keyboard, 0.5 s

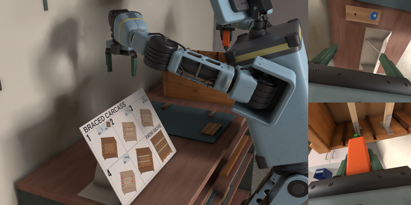R 430 458 2228, 16 91 39, -93 0 38, 42. L -141 417 1432, -1 100 -1, 85 1 -53, 110. Base. Camera 750, -1 36 93, 100 2 0

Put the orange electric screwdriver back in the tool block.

R> r18 s1 x10 L> d1 s1
